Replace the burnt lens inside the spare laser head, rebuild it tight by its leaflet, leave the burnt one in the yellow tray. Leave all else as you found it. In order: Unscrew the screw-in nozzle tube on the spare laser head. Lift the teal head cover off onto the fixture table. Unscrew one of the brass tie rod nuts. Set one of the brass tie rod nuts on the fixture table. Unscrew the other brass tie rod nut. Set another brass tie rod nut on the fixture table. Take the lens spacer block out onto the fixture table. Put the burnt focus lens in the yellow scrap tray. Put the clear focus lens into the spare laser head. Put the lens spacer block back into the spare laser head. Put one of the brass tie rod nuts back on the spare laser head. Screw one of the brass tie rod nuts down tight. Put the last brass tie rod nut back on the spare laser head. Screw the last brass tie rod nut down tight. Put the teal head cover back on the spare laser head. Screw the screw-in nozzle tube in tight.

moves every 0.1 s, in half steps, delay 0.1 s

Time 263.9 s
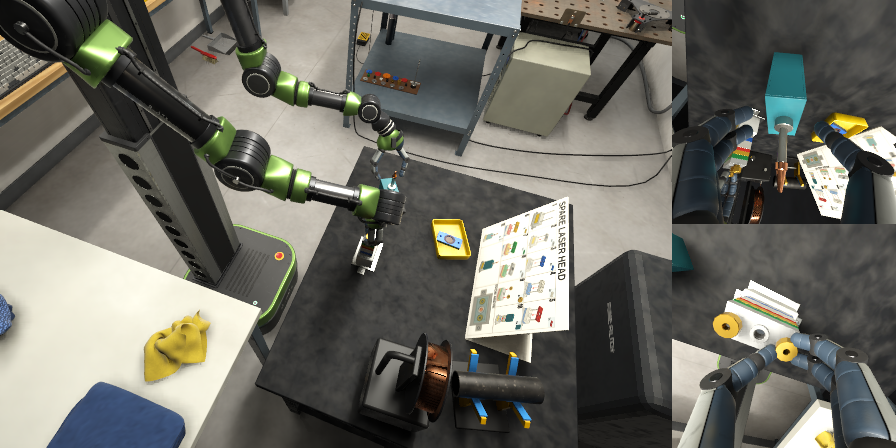C556 R532724388499600496496496400012t500485644i512516645m488513645e449644382 L553729456508587451599500517068t500543646i512459646m488458646e448661490

R501500494503654496500
R501500494501652496500
R499500494501638496500
R499498494501620496500
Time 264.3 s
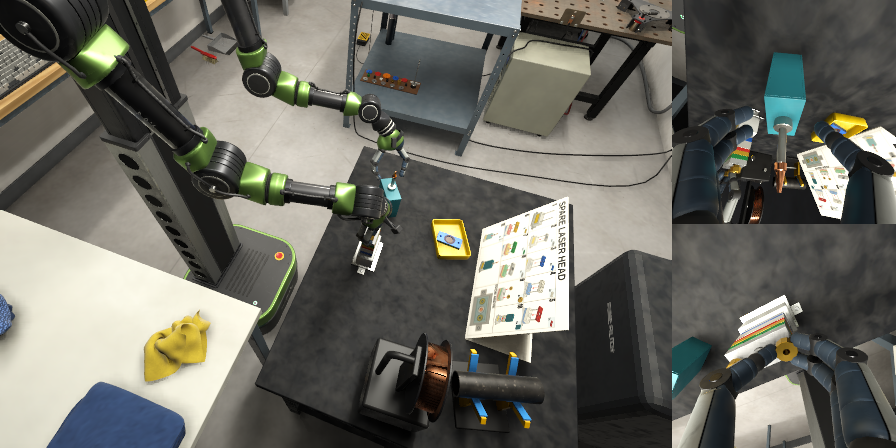C556 R532724388496600498421496439012t500485644i512516645m488513645e435653385 L554729456508587451599500517068t500543646i512459646m488458646e448661490

R497498494501594496500
R497498494501572496500
R497498494501544496500t500538476i500468482m500471484
R497498495498522498500
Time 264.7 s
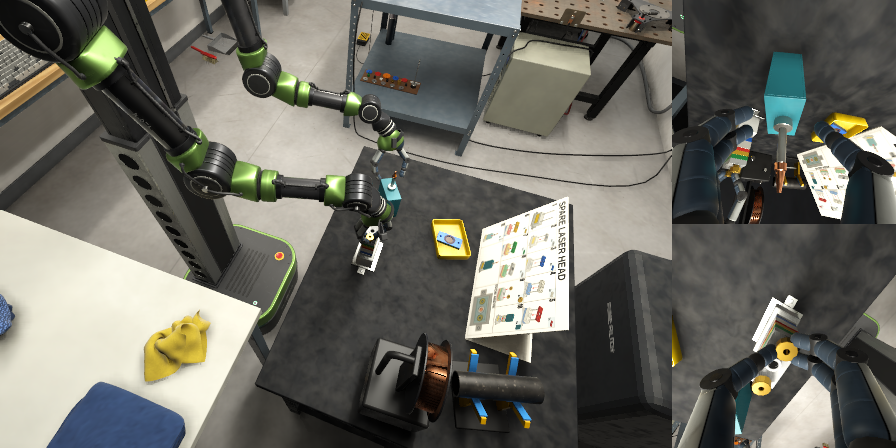C556 R533724388497600501402497481012t500485644i512516645m488513645e431655387 L554729456508587451599500517068t500543646i512459646m488458646e448661490

hold
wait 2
Rt500533480i500472485m500475487
R495496495500500500500t500515494i500487496m500489496
R495494495t500499500i500500501m500501500
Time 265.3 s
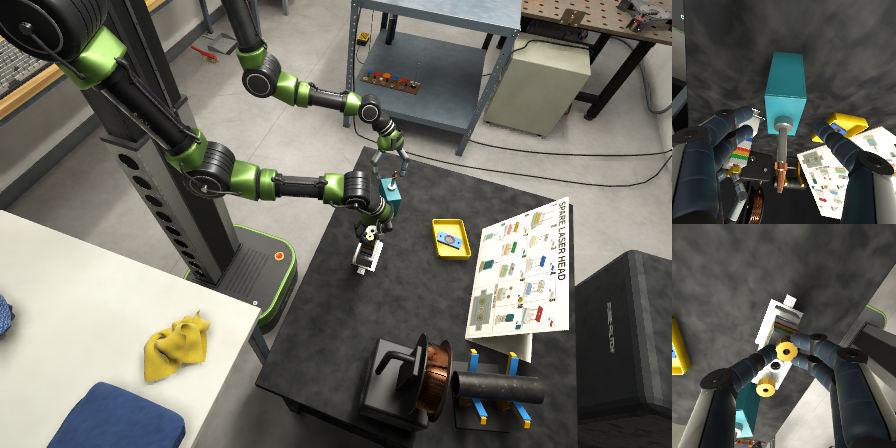C556 R533724388497600500401497485012t500485644i512516645m488513645e431655388 L554729456508587451599500517068t500543646i512459646m488458646e448661490

R495492495500496500500t500498500i500502500m500502500
R497490495500474500500t500498500i500503500m500503500
R496488497500444500500t500498499i500504499m500503499
R498490498500408500500i500503500m500503500
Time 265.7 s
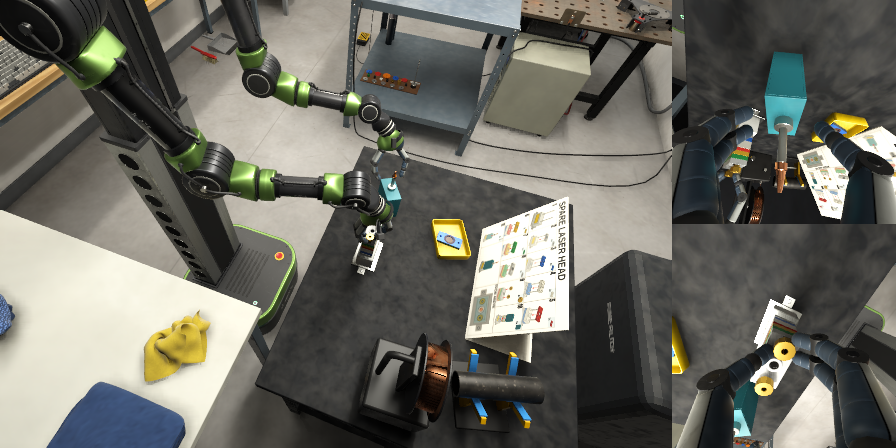C556 R532723388497600500402497481019t500481645i512517646m488516646e430655387 L553729456508587451599500517068t500543646i512459646m488458646e448661490

R498496500502380500500m500502500
R498498500502362500500
R500498502502354498500
R500496500502350498500
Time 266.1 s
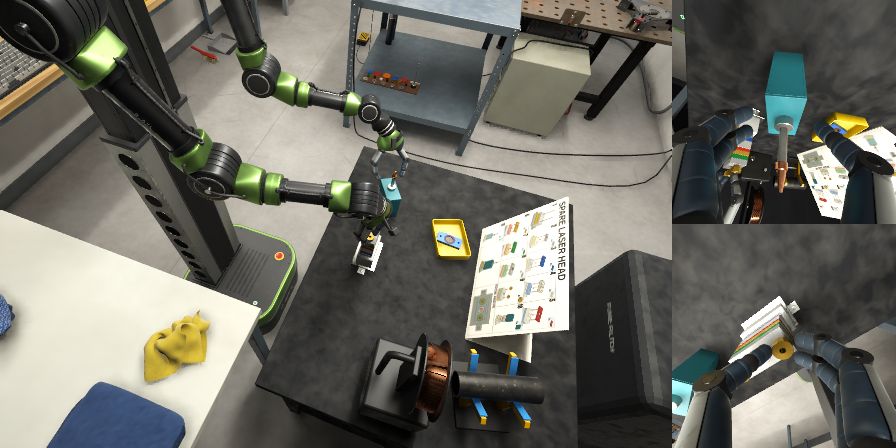C556 R532722387497600497439496421024t500478644i512520646m488519645e439650384 L553729456508587451599500517068t500543646i512459646m488458646e448661490

R498496500504348501500
R498496500504348501500
R496496501502350500500t500502500
R494494501498350498500
